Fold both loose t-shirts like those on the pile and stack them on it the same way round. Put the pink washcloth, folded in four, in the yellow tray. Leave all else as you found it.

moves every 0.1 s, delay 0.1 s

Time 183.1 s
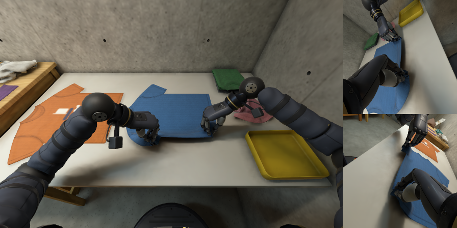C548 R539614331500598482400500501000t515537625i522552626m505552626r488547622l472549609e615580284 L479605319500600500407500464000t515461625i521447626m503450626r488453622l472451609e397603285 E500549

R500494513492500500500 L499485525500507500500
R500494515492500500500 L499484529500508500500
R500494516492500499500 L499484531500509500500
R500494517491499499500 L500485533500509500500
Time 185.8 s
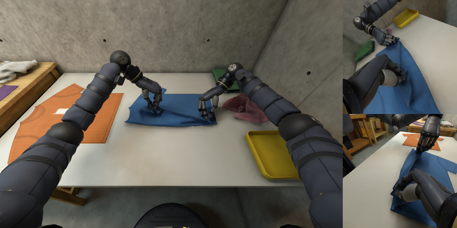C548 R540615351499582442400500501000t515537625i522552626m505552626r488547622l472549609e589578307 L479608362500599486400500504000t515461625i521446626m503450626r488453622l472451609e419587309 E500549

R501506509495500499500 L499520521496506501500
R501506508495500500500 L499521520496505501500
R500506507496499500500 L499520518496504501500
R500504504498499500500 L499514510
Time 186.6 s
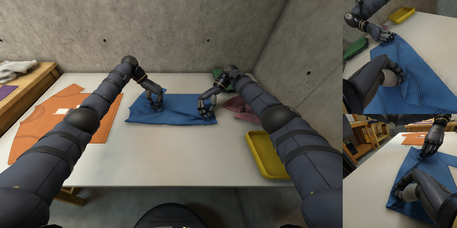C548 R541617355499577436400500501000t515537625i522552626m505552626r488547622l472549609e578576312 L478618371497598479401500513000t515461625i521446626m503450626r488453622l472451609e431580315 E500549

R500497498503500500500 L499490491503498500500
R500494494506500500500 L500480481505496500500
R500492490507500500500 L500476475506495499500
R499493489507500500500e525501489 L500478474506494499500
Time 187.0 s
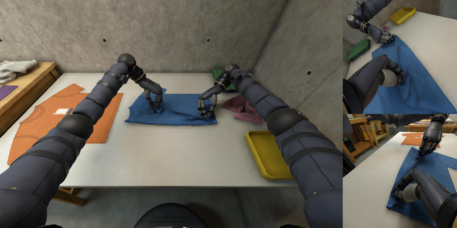C548 R540616353500581441400500501000t515537625i522552626m505552626r488547622l472549609e586577309 L478612365499599485400500508000t515461625i521446626m503450626r488453622l472451609e422586311 E500549

R499494490508500500500 L500481474506494500500
R500494489509500500500 L501483474506494500500
R500494487509500500500 L501483472506494500500
R499494485510500500500 L501484471506494500500
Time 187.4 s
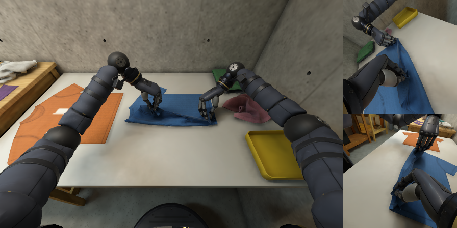C548 R540613348500588452400501501000t515537625i522552626m505552626r488547622l472549609e596578303 L478604354499600495400499499000t515461625i521446626m503450626r488453622l472451609e412591304 E500549

R499494484511500501500 L502485471505493500500
R499495483511500501500 L501487470505492500500
R500496482512500500500 L501490470506492500500
R500497481512500500500 L501494469506492501500
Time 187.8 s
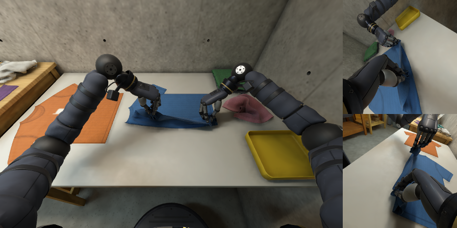C548 R540611341500595468400500501000t515537625i522552626m505552626r488547622l472549609e606579295 L479598341499600504401500487000t515461625i521446626m503450626r488453622l472451609e404594298 E500549

R500500481513500500500 L501501468506491501500
R500503482513500500500 L501510467506490501500
R500506481514500500500 L502519466506489502500
R500509481514500501500 L502524466506489502500
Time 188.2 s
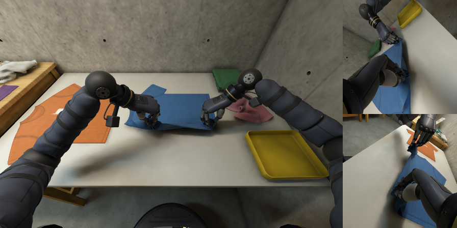C548 R539613334501599488400501501000t515537625i522552626m505552626r488547622l472549609e615579285 L479602327496599513404500472000t515461625i521446626m503450626r488453622l472451609e398599290 E500549

R500510483514500501500 L502525469505489502500
R500510485513500500500 L501525472504490502500
R500510487511500500500 L501522477503492502500
R500509488510500500500 L501519480503494502500
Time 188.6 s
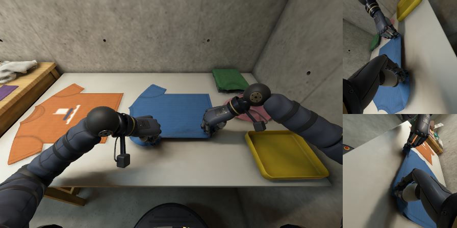C548 R539617328500600507400500501000t515537625i522552626m505552626r488547622l472549609e621579276 L479612315491598519409500459000t515461625i521446626m503450626r488453622l472451609e396606280 E500549

R500509489510500500500 L501517483503495502500
R500508490509500500500 L501513489501497501500
R500505494505500500500 L501506496500498500500
R500502499502500500500 L500502500
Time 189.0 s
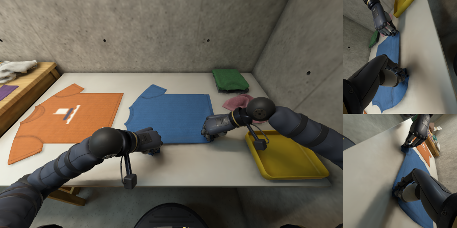C548 R539620325500598519400500501000t515537625i522552626m505552626r487547622l472549609e625579270 L480618311489597521411500454000t515461625i521446626m503450626r488453622l472451609e395609275 E500549

R500500501
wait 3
R500500500
hold
R500501500e501496500
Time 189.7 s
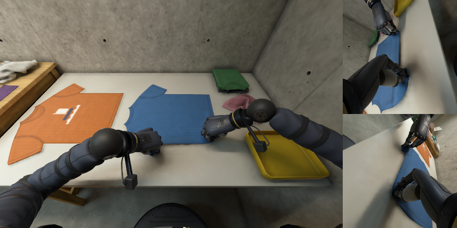C548 R539620325500598520400500501000t515537625i522552626m505552626r487547622l472549609e625579269 L480618311489597521411500454000t515461625i521446626m503450626r488453622l472451609e395609275 E500549

Re501494499 Le500498495
Re500493499 L500501500e499495492
Re499492498 Le497491491
Re499490498 Le496488489
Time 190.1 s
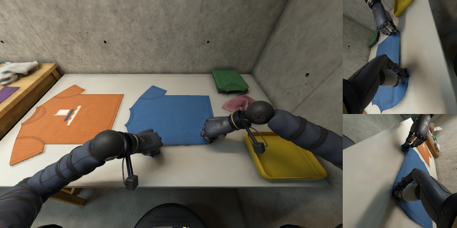C548 R539624325500598520400500501000t515537625i522552626m505552626r487547622l472549609e625579269 L480621311489597521411500453000t515461625i521446626m503450626r488453622l472451609e395610272 E500549

Re499489497 Le496487488
R500501500e499488497 Le496485487
Re498487497 Le496483487
Re498486497 Le496482487
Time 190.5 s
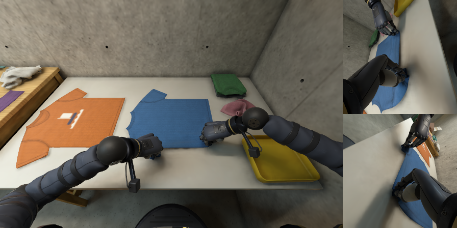C548 R539632325500598520400500501000t515537625i522552626m505552626r488547622l472549609e624582268 L480629311489597521411500454000t515461625i521446626m503450626r488453622l472451609e393612267 E500549

Re498486498 Le497482488
Re498487498 Le497482488
Re498487498 Le498483489
Re498488498 Le498484491
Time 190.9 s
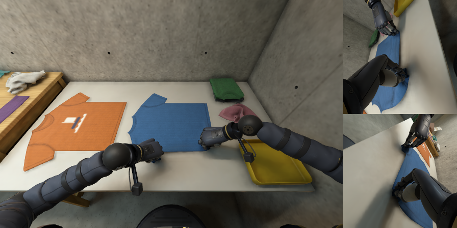C548 R539641325500598520400500501000t515537625i522552626m505552626r488547622l472549609e623585267 L480638311489597521411500454000t515461625i521446626m503450626r488453622l472451609e392613262 E500549

Re498490498 Le499486492
R500499500e498491499 L500499500e499488494
Re499493499 Le499490495
L500499499
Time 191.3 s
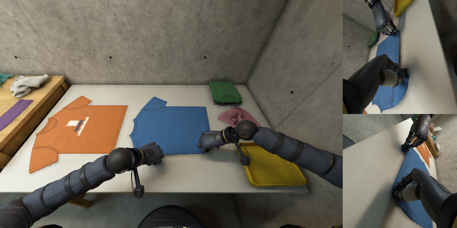C548 R539647325500598520400500501000t515537625i522552626m505552626r488547622l472549609e622587267 L480644311489597521411500454000t515461625i521446626m503450626r488453622l472451609e392613260 E500549

Re500497499 Le500496498
hold
R500499500
hold
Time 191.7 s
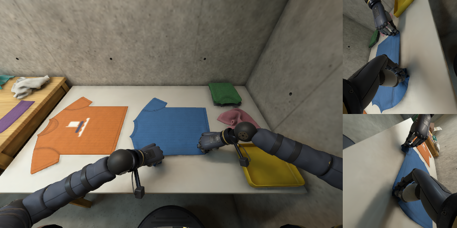C548 R539648325500598520400500501000t515537625i522552626m505552626r488547622l472549609e622588267 L480645311489597521411500454000t515461625i521446626m503450626r488453622l472451609e392613259 E500549

hold
hold
R500500497504500500500 L500504496503499502500
R500502495508500500500 L500508492506498503500
R500503493510500500500 L501509488507498503500
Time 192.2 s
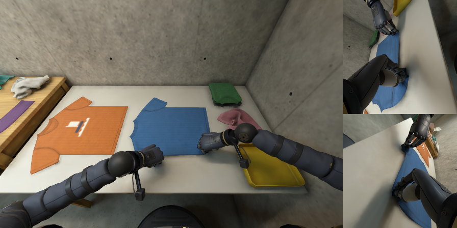C548 R539648324500597525400500501000t515537625i522552626m505552626r487547622l472549609e623587264 L479647309486596525412500452000t515461625i521446626m503450626r488453622l472451609e392615256 E500549

R500503494510500500500 L501508489506498503500
L501505494
L500502498501500501500
hold
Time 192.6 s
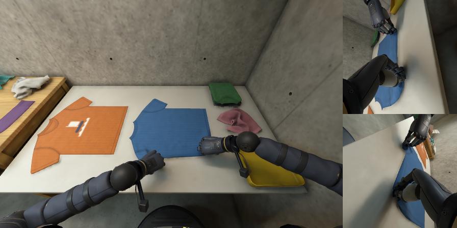C548 R539649323500594534400500501000t515537625i522552626m505552626r487547622l472549609e624587262 L480649307483594530413500451000t515461625i521446626m503450626r488453622l472451609e393616253 E500549

L500500500
hold
hold
R501500500t505538481i497479490 L498500500t505461479i498523489m502512494
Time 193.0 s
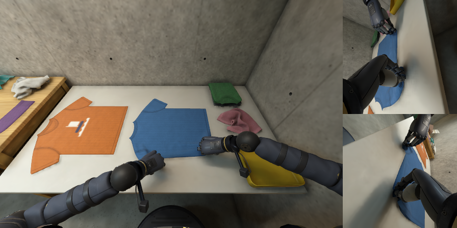C548 R539649323500594534400500501000t515537625i522552626m505552626r487547622l472549609e624587262 L480649307483594530413500451000t515461625i521446626m503450626r488453622l472451609e393617253 E500549

R503500500t503525488i498489494m499496496r499507500l499506501 L497500499t503475488i499513494m501503497r499493500l499494501
R503500500t501502498i499508500m499510499r499515501l499514501 L497500498t501499497i500493499m501488500r499484500l499486501
R503500500t501487500i500516500m500513499r500522500l500522500 L497500498t500515500i500490499m501485500r500478500l500478500
R503500500t500483501i499517500m500514500l501517499 L497500499t500519500i499484499m501483499l501485499
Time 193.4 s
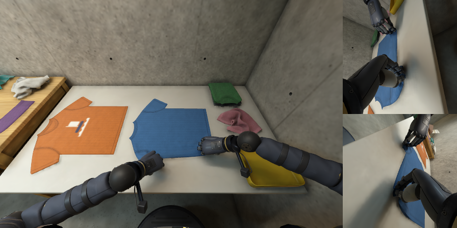C548 R540649323500594534400500501008t515537623i521559626m504560625r487561623l471562610e625586261 L478649306483594530413500451006t515461623i521441625m503440626r487438622l471438610e392616252 E500549

R503500500t500483501i500513499m500511500r501510499l501509499 L498500499t500518501i499486499m501488499l501493499
R503500500t500493500i500505499m500506500l501504499 L498500499t500507500i500493500m501494500l501496499
R503500500t500499500 L497499498t500501500
R503500500i500499500 L497499498
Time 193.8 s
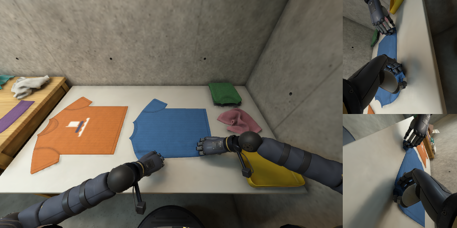C548 R542649323500594534400500501034t515522624i521571625m504571625r488571622l472573609e625586261 L477649305483594530413500451034t515478624i521429625m504429625r487430622l472428609e391615251 E500549

R503500500 L498500498l500499500
R503500500 L498500498
R502499500501500500500 L498500498
R503499499502500500500 L498499498502500501500
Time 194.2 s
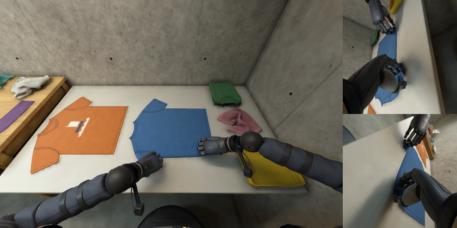C548 R543649323501594534400500501033t515523624i521570625m504571625r488571622l473573609e626585260 L477649304483594530413500451033t515477624i521429625m504429625r487430622l472427609e390614250 E500549

R504498498504500500500 L499498498504500502500
R505497498508500500500 L500497496507500504500
R507496497511501500500 L502496495509500506500
R510496495514501500500 L504494494512500507500
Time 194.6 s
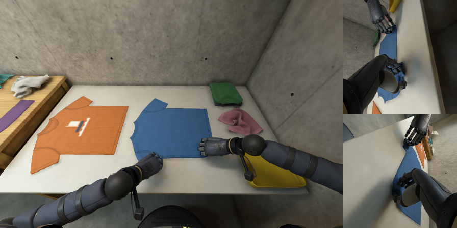C548 R544648322501590543400500501033t515523624i521570625m504571625r488571622l473573609e630583255 L477648303479590538413500451033t515477624i521429625m504429625r487430622l472427609e393615246 E500549

R512495493517501500500 L505493493514500508500
R505499497501500501500 L505499497498500499500 B500500500
hold
R505500497 L505499500496500499500
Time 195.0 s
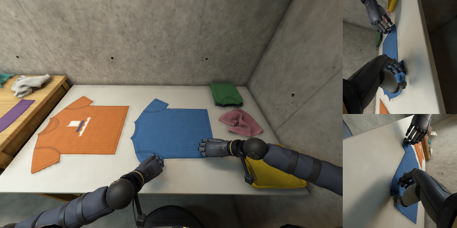C548 R544647322501589546400500501033t515523624i521570625m504571625r488571622l473573609e630583255 L477648303478589541413501451033t515477624i521429625m504429625r487430622l472427609e393616246 E500549

hold
hold
R503500498
R500500498
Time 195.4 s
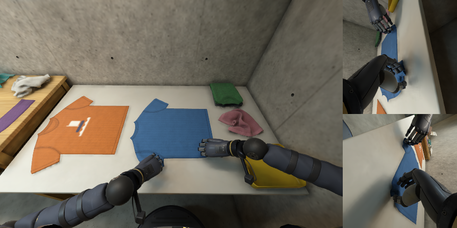C548 R544647322501589546400500501033t515523624i521570625m504571625r488571622l473573609e630584255 L477648303478589541413500451033t515477624i521429625m504429625r487430622l472427609e393616246 E500549

R497500498
R496501500
R498501501
R503501501 L502500501499500500500 B500500500
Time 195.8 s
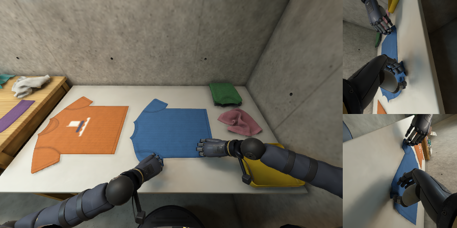C548 R542647323501589546400500501033t515523624i521570625m504571625r488571622l473573609e628585257 L476648304478589541413500451033t515477624i521429625m504429625r487430622l472427609e392616247 E500549

hold
hold
Re498506496
Re495514491
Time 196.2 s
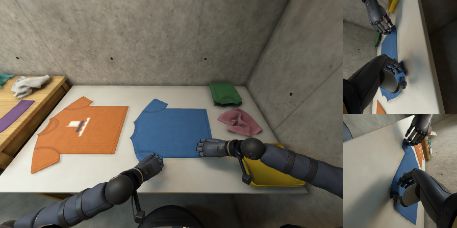C548 R542647323501589546400500501033t515523624i521570625m504571625r488571622l473573609e628586256 L476648304478589540413500451033t515477624i521429625m504429625r487430622l472427609e392616247 E500549

Re493519487
hold
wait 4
R499501500
R496501500
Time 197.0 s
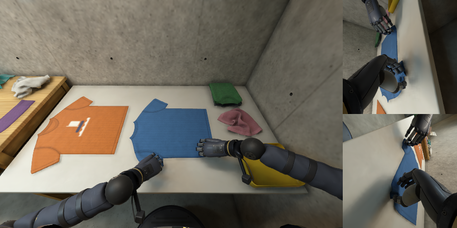C548 R541647323501589546400500501033t515523624i521570625m504571625r488571622l473573609e627587256 L476648304478589540413500451033t515477624i521429625m504429625r487430622l472427609e391616247 E500549

R494500500
R493500501
hold
hold
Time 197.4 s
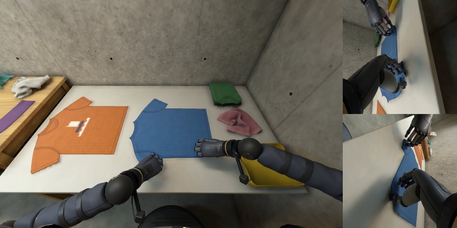C548 R538647323500589546400500501033t515523624i521570625m504571625r488571622l473573609e624589257 L475648304477589540413500451033t515477624i521429625m504429625r487430622l472427609e390616247 E500549

hold
hold
R500500500e499504497
Re496512492
